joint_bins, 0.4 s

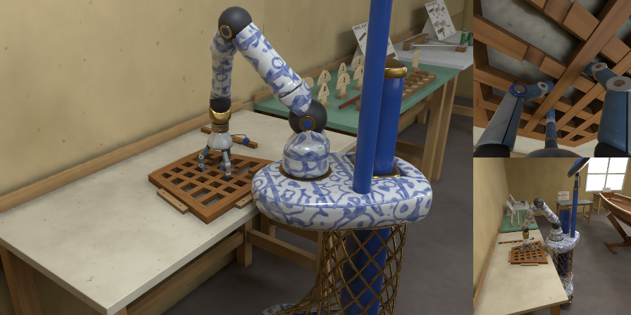R joints 18 34 -34 131 49 28 -135, 293 -245 24, 3 2 -100, 74 67 3, 68, tips 0 -5 143, 54 27 146, -54 27 147. Torso joints 592. Base. Camera 471 1311 791, -14 -90 -42, -99 16 -1

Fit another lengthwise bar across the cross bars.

128 128 128 128 128 128 128 151 128 109 133 134 141 128 121 141 128 128 128 128 128
